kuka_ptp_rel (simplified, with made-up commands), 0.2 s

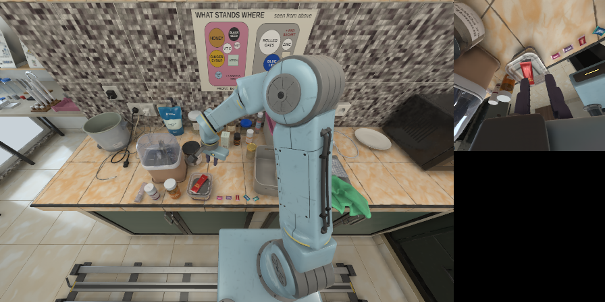R joints -14 25 24 113 -19 51 51, 421 260 1039, -7 9 -99, -41 -91 -5, 24. Torso joints 573. Base. Head 0 49. Camera 18 184 1558, 66 0 -75, 0 -100 0

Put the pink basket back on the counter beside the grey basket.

PTP_REL {A1 4.86, A2 -0.68, A3 -0.72, A4 -4.10, A5 -2.72, A6 6.76, A7 -9.69}
